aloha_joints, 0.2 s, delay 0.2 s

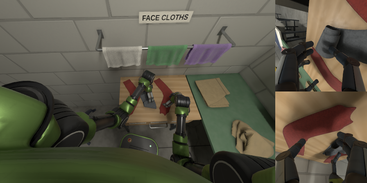R joints -5 -8 116 -5 -64 -143, 499 -151 871, 14 31 -94, -92 40 0, 84, tips 0 -51 146, 12 50 147, -12 50 147. L joints -21 18 87 0 -103 -129, 467 1 874, -55 -32 -77, 67 38 -63, 40, tips 0 29 146, 12 -28 146, -12 -28 146. Torso joints 648. Base. Head 14 60. Camera 98 16 1637, 48 12 -87, 24 -97 0
[-0.364, 0.308, 1.511, -0.004, -1.802, -2.256, 0.32, 0.000, 0.029, 0.146, 0.012, -0.028, 0.146, -0.012, -0.028, 0.146, -0.091, -0.140, 2.019, -0.094, -1.111, -2.502, 0.67, 0.000, -0.051, 0.146, 0.012, 0.050, 0.147, -0.012, 0.050, 0.147, 0.648, 0.000, 0.000, 0.000, 0.243, 1.046]

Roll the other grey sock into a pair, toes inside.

[-0.521, 0.185, 1.737, -0.267, -1.716, -2.269, 0.32, 0.000, 0.029, 0.146, 0.012, -0.028, 0.146, -0.012, -0.028, 0.146, -0.091, -0.140, 2.018, -0.094, -1.111, -2.502, 0.67, 0.000, -0.052, 0.146, 0.012, 0.050, 0.147, -0.012, 0.050, 0.147, 0.648, 0.000, 0.000, 0.000, 0.244, 1.046]
